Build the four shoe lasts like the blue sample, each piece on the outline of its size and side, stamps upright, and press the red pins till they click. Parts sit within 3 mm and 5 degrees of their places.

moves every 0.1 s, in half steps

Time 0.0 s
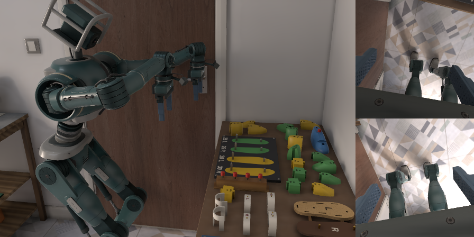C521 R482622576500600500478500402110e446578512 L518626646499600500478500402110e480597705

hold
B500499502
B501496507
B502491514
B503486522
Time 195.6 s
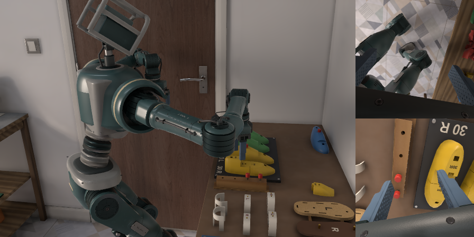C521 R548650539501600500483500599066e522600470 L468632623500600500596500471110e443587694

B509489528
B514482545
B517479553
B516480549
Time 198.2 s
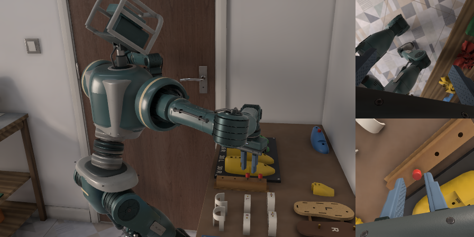C521 R555661529500600500424500565029e529591462 L470632625500600500599500488110e433587690

hold
R498504502
R497508505498502498500
R495512505
R497512503
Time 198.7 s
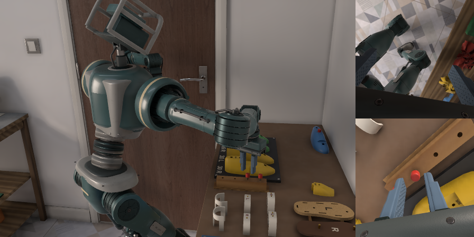C521 R555662530501600499424501566029e530591463 L470632625500600500599500488110e433587690

R498516500
R500520500
R500518500
R500512500
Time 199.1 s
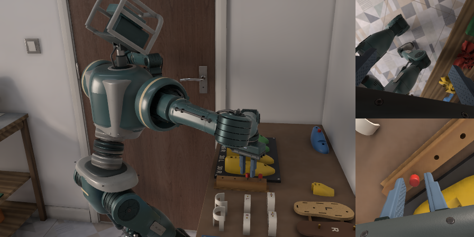C521 R555666530501600499424501566029e531592463 L470632625500600500599500488110e433587690

R500506500
hold
hold
R500500500500500500471
hold
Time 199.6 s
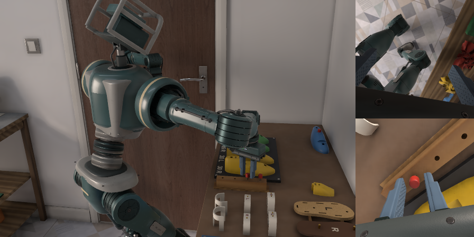C521 R555667530501600499424501566027e531592463 L470632625500600500599500488110e433587690

hold
hold
hold
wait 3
R500488500
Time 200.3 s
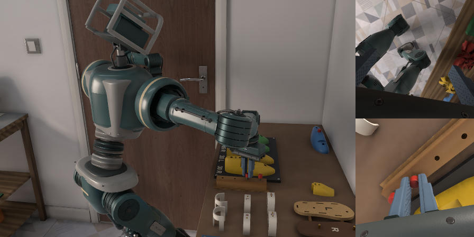C521 R555667530501600499424501566013e531592463 L470632625500600500599500488110e433587690

R500470500
R500440500
R500414500
R501400504
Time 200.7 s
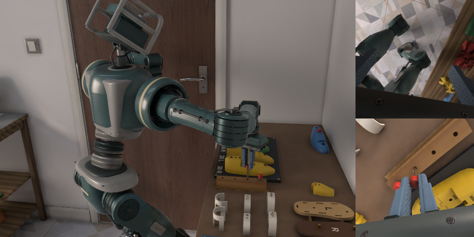C521 R555655530501600499425501566013e529590462 L470632625500600500599500488110e433587690

R503406514
R506434540
R511464571
R518486601500498502500
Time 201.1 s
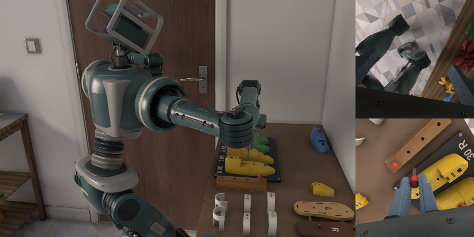C521 R556641538501600499425501566013e536593467 L470632625500600500599500488110e433587690

R521496618e595542607
R521500624e585534619
R519500627e572524624
R519500627
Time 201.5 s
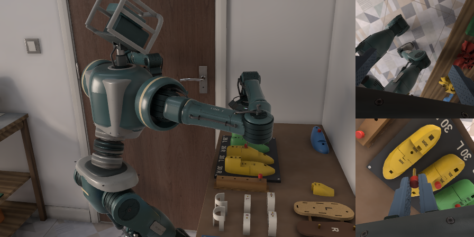C521 R561641563500600499424500565013e554601491 L470632625500600500599500488110e434586690

R521500624
R521500624
R521500626
R521500624e512478614
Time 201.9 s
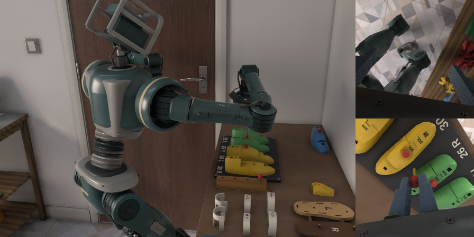C521 R566641589500600499424501565013e561603518 L470632625500600500599500488110e434587690

R521500624502500500500
R523498624
R520502621
R518504603
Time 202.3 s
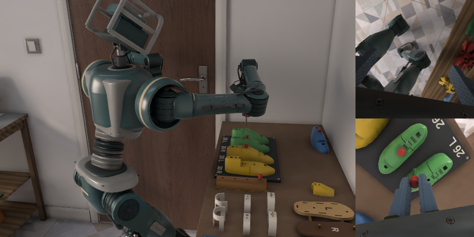C521 R570640615499600499424500565013e560599543 L470632625500600500599500488110e434587690

R514510577
R510522545
R506530517
R503528503
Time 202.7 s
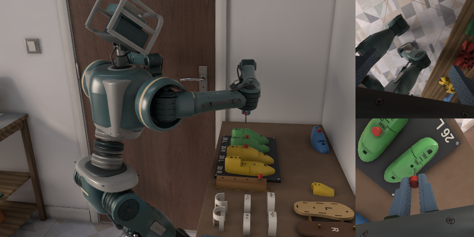C521 R572644626500600499424500565013e557599554 L470632625500600500599500488110e434587690

R502520500
hold
hold
hold
hold
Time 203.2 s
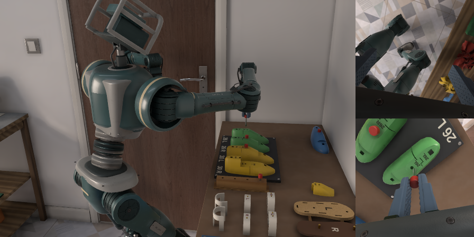C521 R572647625500600500424500565013e557601554 L470632625500600500599500488110e433587690

hold
R503506497
R507512496502500498500
R507516496
R506516499
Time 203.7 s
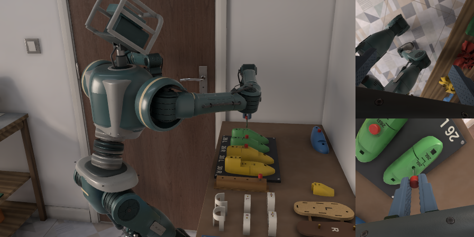C521 R573649625501600500424500565013e557602553 L470632625500600500599500488110e433587690

R502518500
R500520500
R500520500
R500522500
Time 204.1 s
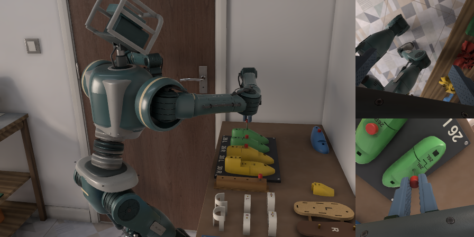C521 R574653625501600500424501565013e557603552 L470632625500600500599500488110e433587690

R500522500
R500520500
R500520500
R500528502
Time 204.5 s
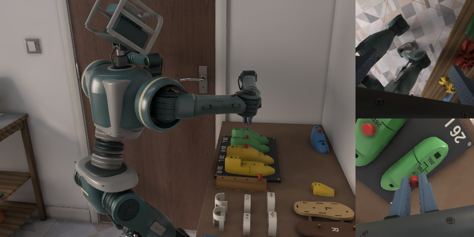C521 R574656625501600500424501565013e557605552 L470632625500600500599500488110e433587690

R500530502
R498532502
R498540502
R498540500
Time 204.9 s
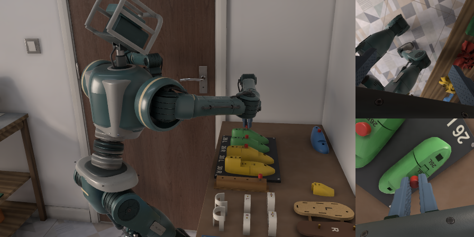C521 R574660625502600500424501565013e556607553 L470632625500600500599500488110e433587690

R498534500
R498532500
R498530500
R498528500
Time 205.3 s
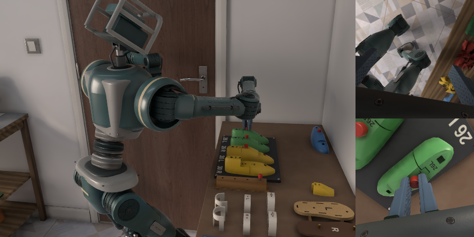C521 R574662625502600501424501565013e556608553 L470632625500600500599500488110e433587690

R498518500
R498506500
R498504500
hold
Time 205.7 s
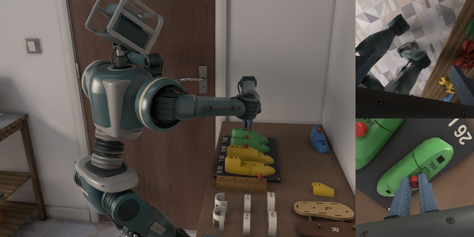C521 R574662625501600500424501565013e556608553 L470632625500600500599500488110e433587690

hold
R498500500
R498498500
hold
R500498500500500502514
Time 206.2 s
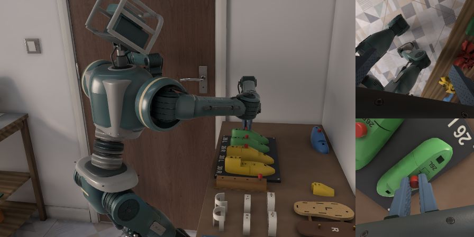C521 R574662625501600500424501565013e556607553 L470632625500600500599500488110e433587690

hold
R500498500500500500500
hold
hold
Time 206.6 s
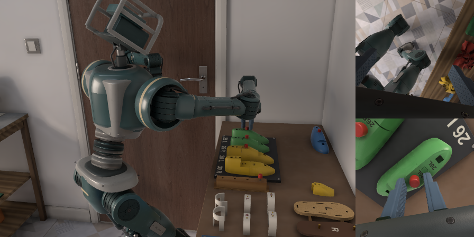C521 R574661625501600501424500565027e556607553 L470632625500600500599500488110e433587690

hold
R502490500
R502476500
R503462493500502500500
R507456484500506500535
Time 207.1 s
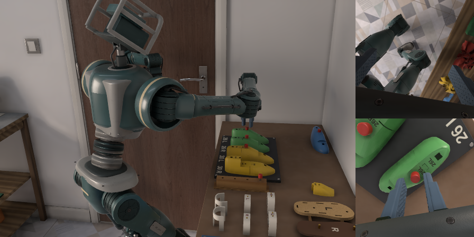C521 R574657625501600500424500566027e557605552 L470632625500600500599500488110e433587690

R519468457500514500500
R532488430500524500500
R543500405500532500500
R548502391500536502500
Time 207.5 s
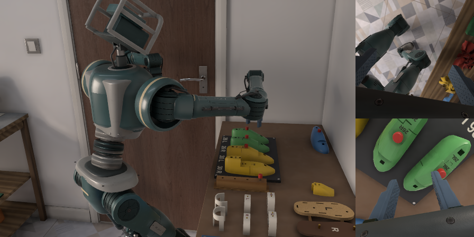C521 R580653612501600501436500576054e560604540 L470632625500600500599500488110e433587690

R551502387498538502500
R551502387498538500500
R551500387500540500500
R551500387500540502500
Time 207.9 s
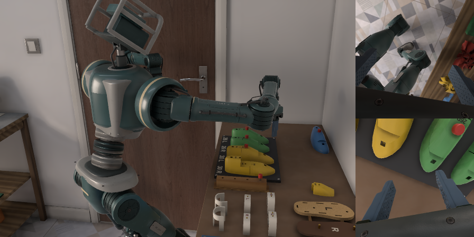C521 R590653588501600500460500591062e561604519 L470632625500600500599500488110e433587690

R551500387500538502500
R551502387498538500500
R551502387498538500500
R553502384500538500500
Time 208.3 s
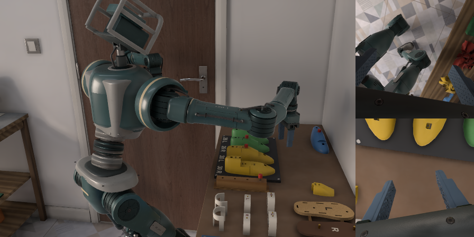C521 R601653563500600500487500599062e558603503 L470632625500600500599500488110e433587690

R551502387500538500500
R551502385500540500500
R551506385500540500500
R551516387500538500500
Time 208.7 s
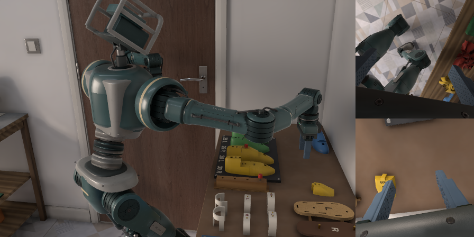C521 R611654539500600501515499599062e554602491 L470632625500600500599500488110e433587690

R546530398498534500500
R540540410498530500500
R526534439500520500500
R513522466500512500500
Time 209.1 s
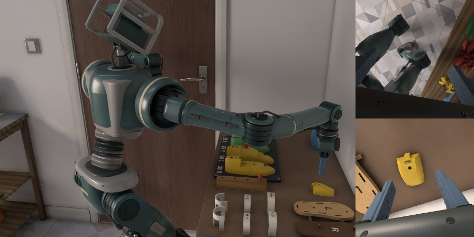C521 R619660521500600500536500593062e552603488 L470632625500600500599500488110e433587690

R506510490
hold
hold
hold
hold
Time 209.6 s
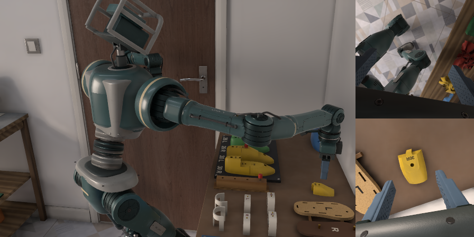C521 R620662519500600500538500593062e552603488 L470632625500600500599500488110e433587690

R495508497
R491518496498500498500
R493522497
R498524500
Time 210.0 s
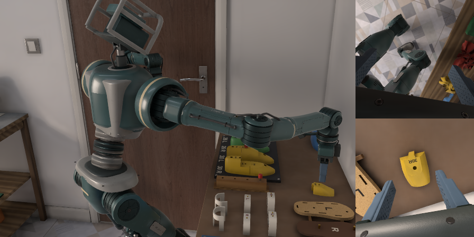C521 R618664519501600499538500593062e551604487 L470632625500600500599500488110e433587690

R498536500
R498548500
R500550500
R500546500
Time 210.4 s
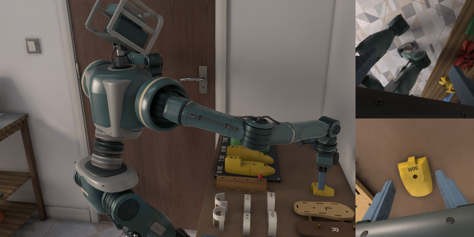C521 R618673519500600499537501593062e551606488 L470632625500600500599500488110e433587690

R500536500
R500524500
R500512500
R500504500
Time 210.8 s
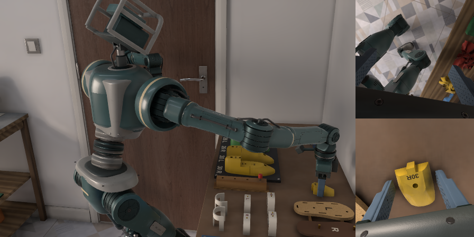C521 R618679519500600499537501593062e552608489 L470632625500600500599500488110e433587690

hold
R500500500500500500475
hold
hold
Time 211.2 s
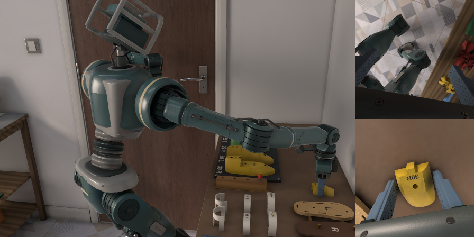C521 R618679519500600499537501593051e552608489 L470632625500600500599500488110e433587690

hold
hold
hold
R500486500
R500466500
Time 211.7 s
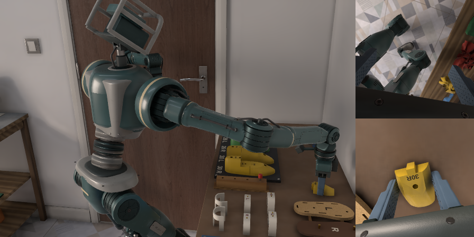C521 R618677519500600499537500593050e552608489 L470632625500600500599500488110e433587690

R502430500
R500404500
R491394504e497464484
R476406513500498500500e494466481
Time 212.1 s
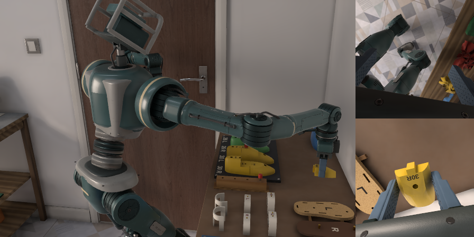C521 R617658520501600499537500593050e551602486 L470632625500600500599500488110e433586690

R449440529500496500500
R420472548500494502500
R398492561500492502500
R386498570500492502500
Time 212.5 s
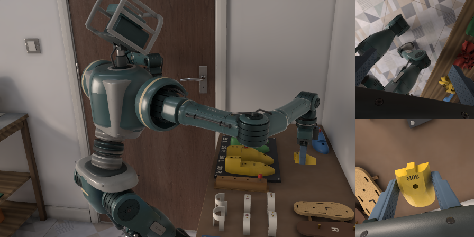C521 R600652530501600499533500594050e547599479 L470632625500600500599500488110e433587690

R382500570500492502500
R382502570500490502500
R384502570500490502500
R386502570500492502500
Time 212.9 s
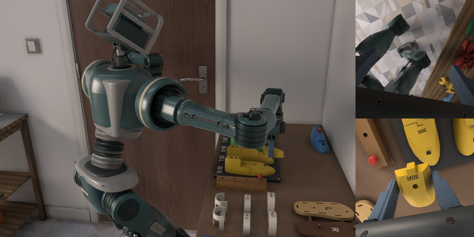C521 R576652545501600499527500596050e545599477 L470632625500600500599500488110e433587690

R397504563500494502500
R415510553500494502500
R446524534
R475536518502498502500
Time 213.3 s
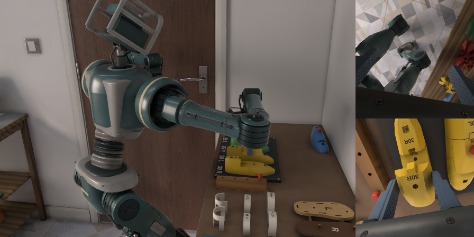C521 R561655554501600499524501597050e548601481 L470632625500600500599500488110e433587690

R491534506
R497524503
R500510500
hold
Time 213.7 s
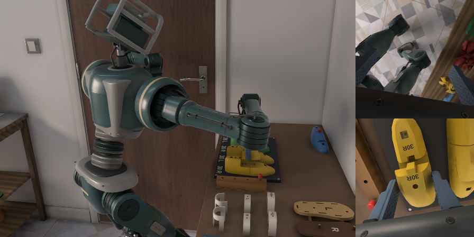C521 R560660554500600500523500597050e548602481 L470632625500600500599500488110e433587690

hold
R500500500
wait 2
R498502502498500498500e505492503
R495504503e506494507
R495504503e503498505
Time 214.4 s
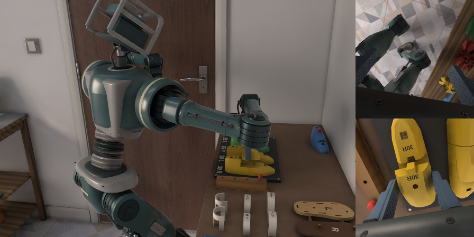C521 R560660555501600499523500597050e548602482 L470632625500600500599500488110e433587690

R496504501e501502504
R500510500e500502502
R500516500e500504502
R500520500e498510500
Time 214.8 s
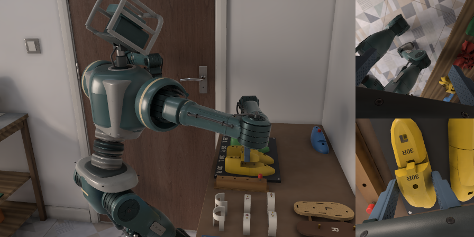C521 R559662555501600499523501597050e548602482 L470632625500600500599500488110e433587690

R496522501e501506504
R496522501e500504502
R498520500
R498516500
